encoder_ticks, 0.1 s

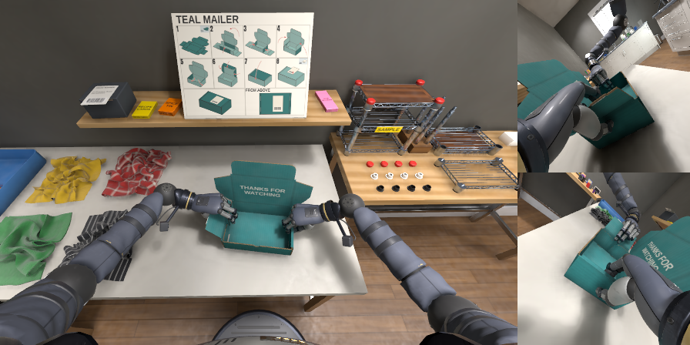R joints 14 30 -30 84 86 -65 -81, 437 -117 42, 3 29 -96, 4 96 29, 6, tips 15 37 124, 23 58 124, 7 58 124, -10 44 57, -22 42 50. L joints 25 30 -38 69 112 -73 -99, 458 106 74, -5 -53 -85, 10 84 -53, 26, tips 15 -25 123, 23 -66 124, 6 -67 123, -10 -43 60, -22 -41 54. Torso joints 829. Base. Head 0 50. Camera 124 1 736, 64 0 -77, 0 -100 0
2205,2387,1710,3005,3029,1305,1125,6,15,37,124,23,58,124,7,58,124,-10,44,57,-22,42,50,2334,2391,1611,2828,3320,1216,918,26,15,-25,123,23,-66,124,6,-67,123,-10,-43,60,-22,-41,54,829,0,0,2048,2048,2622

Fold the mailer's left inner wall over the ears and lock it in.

2207,2382,1709,2985,3032,1302,1116,0,15,47,121,22,54,123,7,56,123,-10,43,55,-22,42,50,2353,2403,1562,2881,3226,1273,1014,9,16,-32,122,23,-65,124,6,-66,123,-10,-43,58,-22,-42,53,828,0,0,2048,2047,2620
